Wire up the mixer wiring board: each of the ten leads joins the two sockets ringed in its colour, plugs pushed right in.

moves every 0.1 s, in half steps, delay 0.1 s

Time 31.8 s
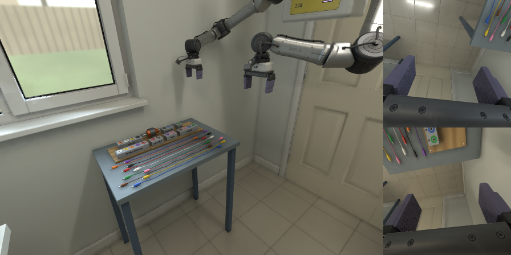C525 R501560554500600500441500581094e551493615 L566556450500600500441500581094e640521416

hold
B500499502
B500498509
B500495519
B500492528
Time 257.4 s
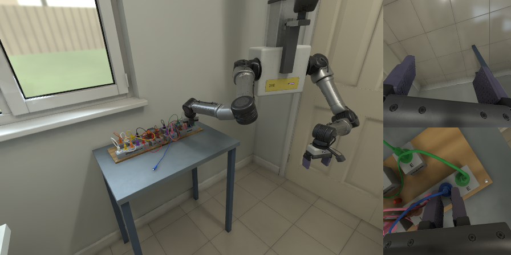C525 R490625528491584554598498521017e555577449 L646655446500600500401500485094e710619496

R493450445498504500500
R486446425492510499500
R479452410480524498500
R476462408466538497500
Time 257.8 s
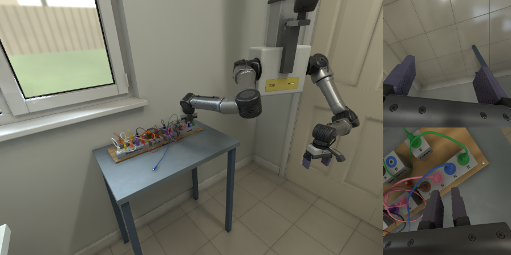C525 R487616514495587549599498513017e557566446 L646655446500600500401500485094e710619496

R471476413458546498500
R467486419452546502500
R462494423449544508500
R456498424447542514500
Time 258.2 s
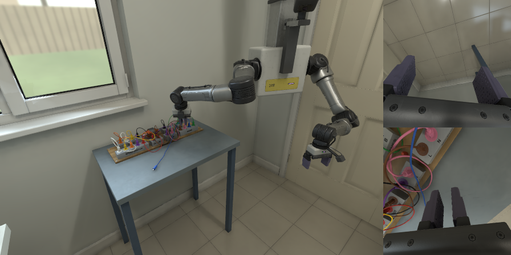C525 R481612496505598517598499481017e547550447 L646655446500600500401500485094e710619496

R450502424444536517500
R444504425442530521500
R440508427442520525500
R438514427442514527500
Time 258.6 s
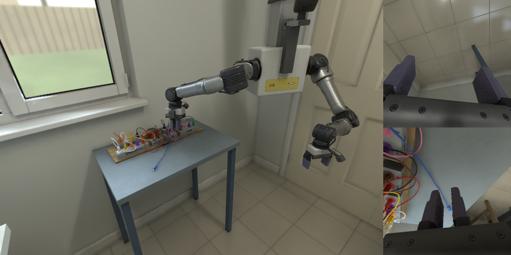C525 R468613479488595472591499459017e539541450 L646655446500600500401500485094e710619496

R440518427440504527500
R444522427439494529500
R450530430440486527500
R456536430444480525500
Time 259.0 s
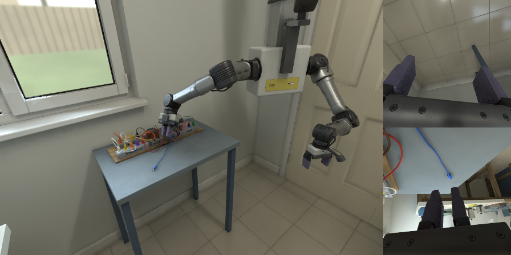C525 R458617465476575439593499463017e527540455 L646655446500600500401500485094e710619496

R461544435452478520500
R467550439463480513500
R476548452479486508500
R485540469
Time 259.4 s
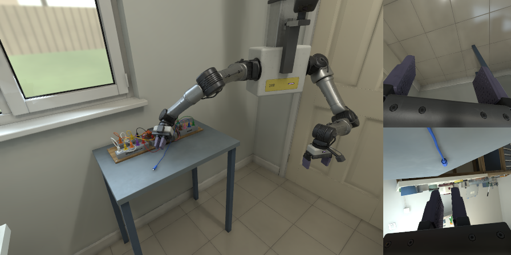C525 R451626452480553418597499475017e516549462 L646655446500600500401500485094e710619496

R495526484
R498510496500500500500
R500502500
hold
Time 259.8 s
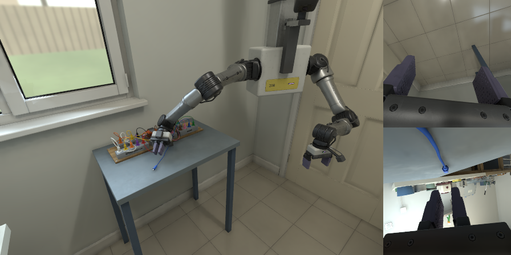C525 R450630450480553418597500476017e515552462 L646655446500600500401500485094e710619496

hold
hold
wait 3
R498512480500504500496
R493526461500506500500
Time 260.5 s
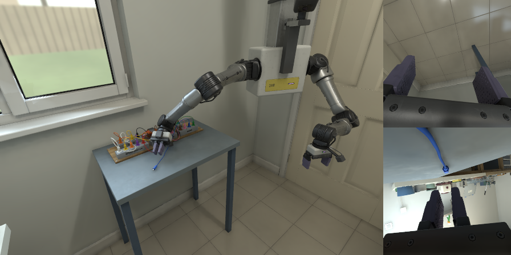C525 R450630449479553418597500475017e516552462 L646655446500600500401500485094e710619496

R494532455500506500500
R493532465
R496530480500502500500
R497526492500502500500
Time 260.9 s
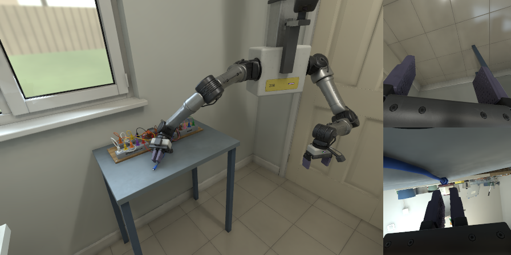C525 R448638441477553418596500472013e516557462 L646655446500600500401500485094e710619496

R498518498
R500512500
hold
R500502500500500500488
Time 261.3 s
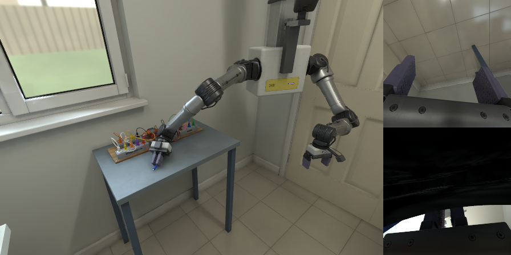C525 R448640441476553419596500472012e516559462 L646655446500600500401500485094e710619496

hold
hold
hold
hold
hold
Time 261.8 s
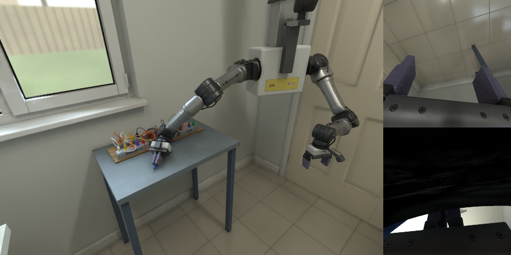C525 R448640441476553419596500472005e516559462 L646655446500600500401500485094e710619496

hold
hold
R505480508
R508454521
R508432545502498498500
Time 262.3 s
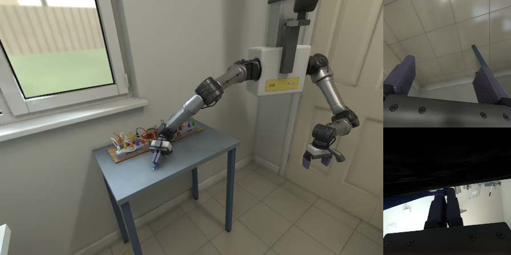C525 R449635443476553419596500472005e517555461 L646655446500600500401500485094e710619496

R506424567506496499500
R508424591520488496500
R509430605533480493500
R507440607545472492500
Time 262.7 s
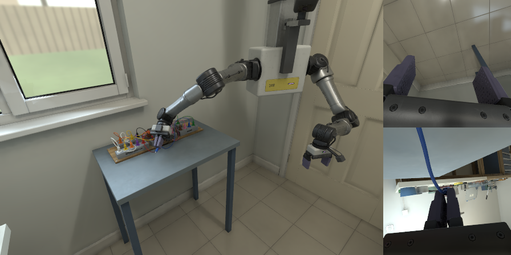C525 R451620461484564425598501479005e518546461 L646655446500600500401500485094e710619496

R505450605553470492500
R506458601559468495500
R506468599560466497500
R506476595562464501500e508540495
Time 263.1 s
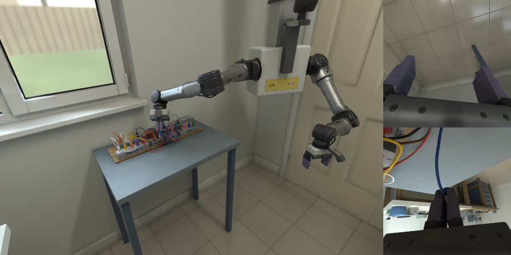C525 R452611482500589454600501502005e518550460 L646655446500600500401500485094e710619496

R506482593562464505500
R509488589561464511500
R511494589561466515500
R515500590561466519500
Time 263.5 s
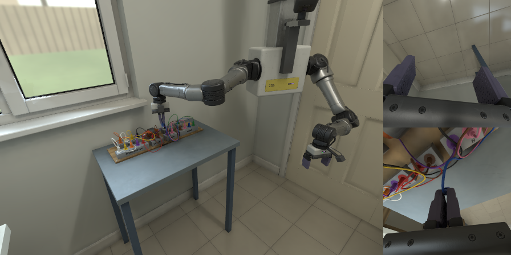C525 R453608500499600496596502528005e523562458 L646655446500600500401500485094e710620496

R514508592558466521500
R514518594554466525500
R514526596550468526500
R514538594540474523500
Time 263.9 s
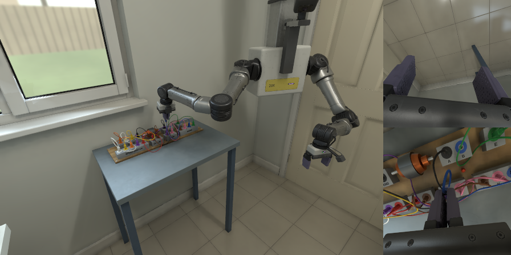C525 R456611520479592532586502551005e532581458 L646655446500600500401500485094e710620496

R509548583529480516500
R501550560515490509500
R497544536
R497526514
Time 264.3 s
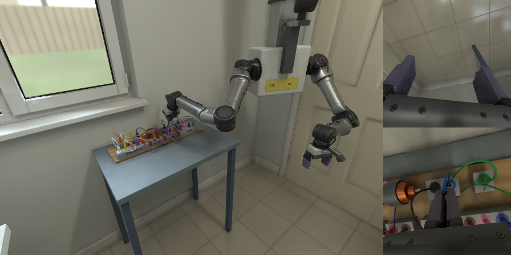C525 R457621533468585542581501559005e535594463 L646655446500600500401500485094e710620496

R500510502500500500500
hold
hold
R512504503500500502500
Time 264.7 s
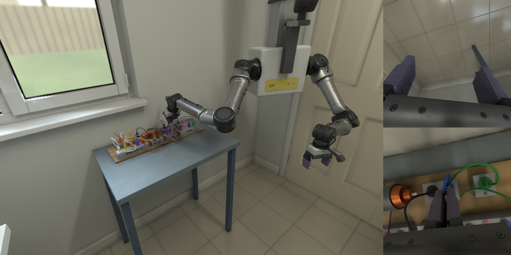C525 R457622534468585542581501559005e535594463 L646655446500600500401500485094e710620496

R522508504498500504500
R520514502
R508516501
R492510499500500502500
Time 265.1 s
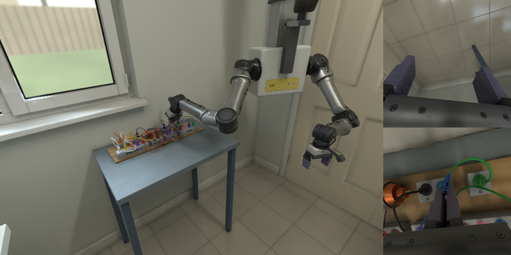C525 R461625534467585542581503559005e538596463 L647655446500600500401500485094e710620496

R482504496
R478500496
R478500496
hold
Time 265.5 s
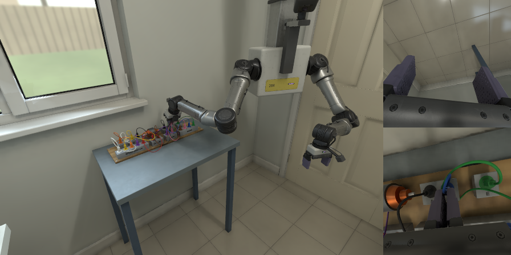C525 R457625534466584541581504559005e536595464 L646655446500600500401500485094e710620496

R498500500
R506500501
R508502501
R506506501
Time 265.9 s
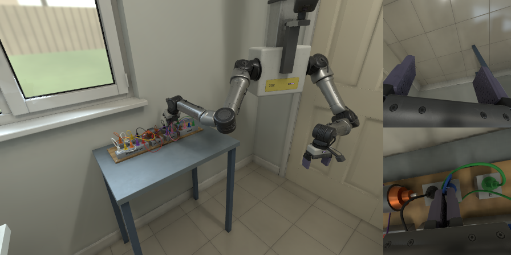C525 R457625534466584541581504559005e536595464 L646655446500600500401500485094e710620496

R502510500
R504514500
R506518501498500500500
R508524501
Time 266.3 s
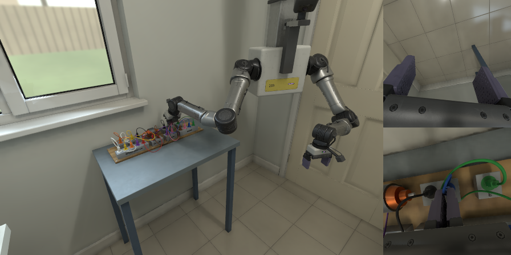C525 R457627534465584542581505559005e537596464 L646655446500600500401500485094e710619496

R510530501
R510530499
R510528497
hold
